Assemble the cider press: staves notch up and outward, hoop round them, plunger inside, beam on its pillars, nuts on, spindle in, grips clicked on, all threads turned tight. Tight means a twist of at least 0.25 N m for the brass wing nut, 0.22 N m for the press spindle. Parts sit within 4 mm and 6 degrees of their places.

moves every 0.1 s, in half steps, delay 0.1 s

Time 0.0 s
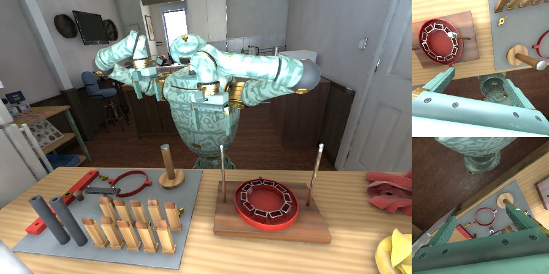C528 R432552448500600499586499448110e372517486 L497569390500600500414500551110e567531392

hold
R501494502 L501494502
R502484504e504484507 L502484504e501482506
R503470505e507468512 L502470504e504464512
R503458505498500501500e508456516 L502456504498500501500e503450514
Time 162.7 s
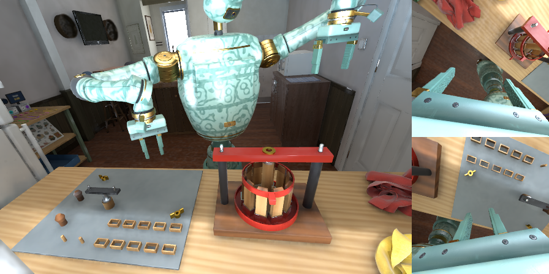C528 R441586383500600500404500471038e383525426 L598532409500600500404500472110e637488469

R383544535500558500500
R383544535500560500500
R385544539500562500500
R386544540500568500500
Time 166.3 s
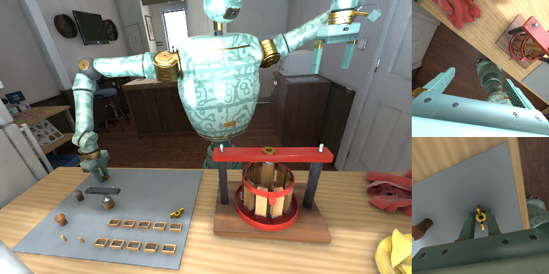C528 R366634417500600499527501596021e376516453 L599532409500600499404500472110e637488469

hold
R502502504
R502484504
R509464500500496500500
R533446485500482500500e502472533
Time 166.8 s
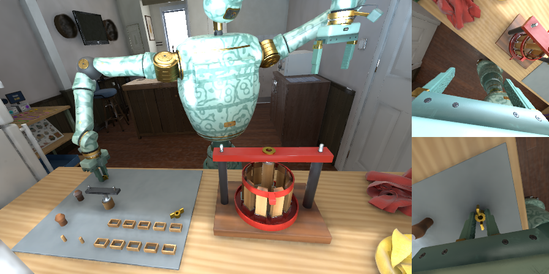C528 R366632417500600499527501596021e376515454 L598532409500600500404500472110e637488469

R562442472500466500500
R589442459502452499500
R605446451502442499500
R612446447499438498500
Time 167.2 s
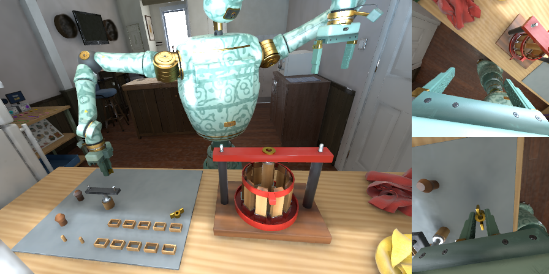C528 R384619409500600500494500600021e377509456 L598532409500600500404500472110e637488469

R615446448499438498500
R613446449502438499500
R615448448502438499500
R615448448499438498500
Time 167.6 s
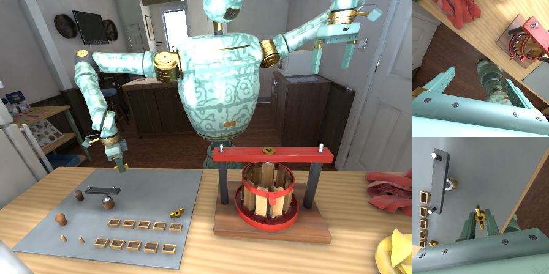C528 R409607398500600500450500587021e377511448 L598532409500600500404500472110e637488469

R615448448499436498500
R613446449500438500500
R613446449502438499500
R615448448502438499500
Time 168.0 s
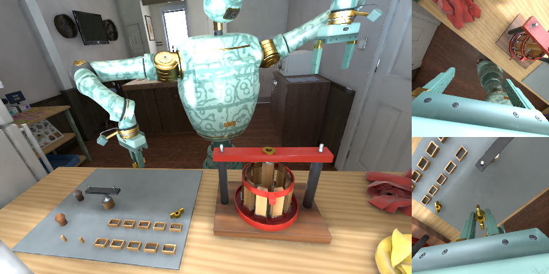C528 R433596387500600500416500555021e380522432 L598532409500600499404500472110e637488469

R614448446499438498500e553562395
R612448447499438498500e567544392
R613446449500438500500e580524390
R613446449500440500500
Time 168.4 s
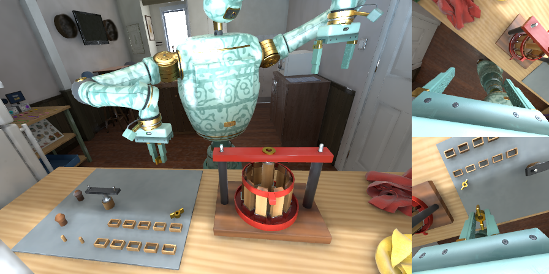C528 R458584375500600500401500512021e394532409 L598532409500600500404500472110e637488469

R615446448500438500500
R617448447502436499500
R617450447499436498500
R617454447499436498500
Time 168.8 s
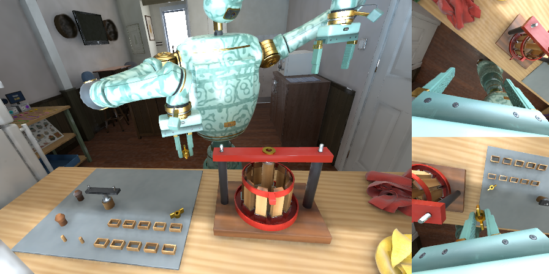C528 R483573364499600501406500466021e416528390 L598532409500600500404500472110e637488469

R617458447499436498500
R617468447499436498500
R613478449498438496500
R599488456498446496500
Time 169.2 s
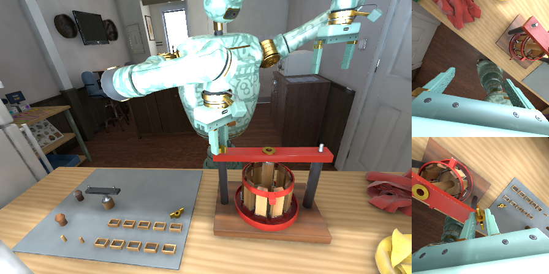C528 R504566354499600501428500431021e435522382 L598532409500600500404500472110e637488469

R581496464499458498500
R554500474499470498500
R530502484499482498500
R512500493499492498500
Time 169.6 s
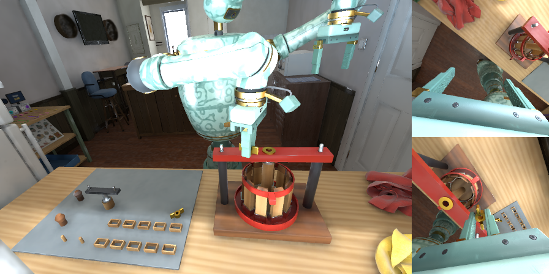C528 R520565347499600500451500413021e456517380 L599532409500600500404500472110e637488469

R504500498
hold
hold
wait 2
R496500502
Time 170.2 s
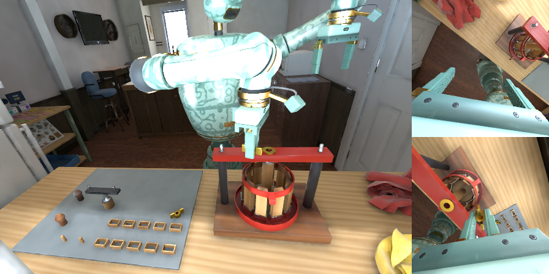C528 R521565346500600500452500412021e457517380 L598532409500600500404500472110e637488469

hold
hold
hold
B500500504
B501500516
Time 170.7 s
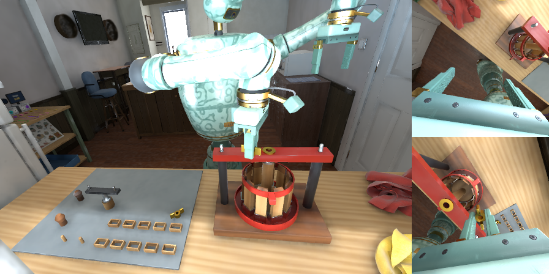C528 R520565346500600500452500412021e457517380 L598532409500600500404500472110e637488469

B502499532
B503499548
B503499560
B503499566
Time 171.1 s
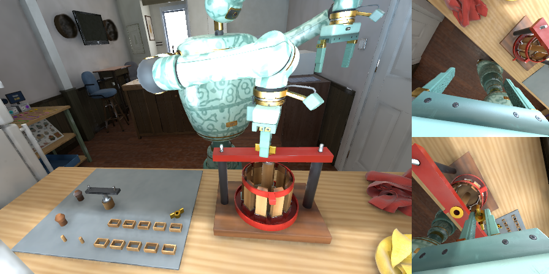C528 R535565347500600500461500408021e471517373 L606532418500600500408500462110e638488485

B503499569
B504499566
B504499558
B503500545
